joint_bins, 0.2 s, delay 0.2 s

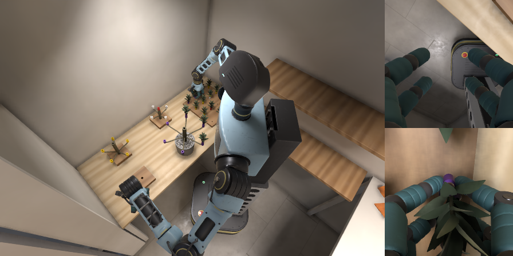R joints 62 85 -122 74 112 -32 15, 252 -603 32, 0 -1 -100, 78 -62 0, 9, tips 19 -12 131, 19 13 131, -19 9 130, -19 -10 130. L joints 31 49 -41 110 56 -99 132, 430 244 194, 0 0 -100, 0 -100 0, 39, tips 19 27 131, 19 -28 131, -19 -28 131, -19 28 131. Torso joints 771. Base. Camera 180 474 1201, 5 -55 -83, -99 -11 1

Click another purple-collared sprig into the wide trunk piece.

132 134 130 133 121 124 132 0 128 126 130 128 130 130 128 131 130 128 125 130 128 128 128 128 128 128 128 89 128 128 128 128 128 128 128 128 128 128 128 128 128 128 128 128
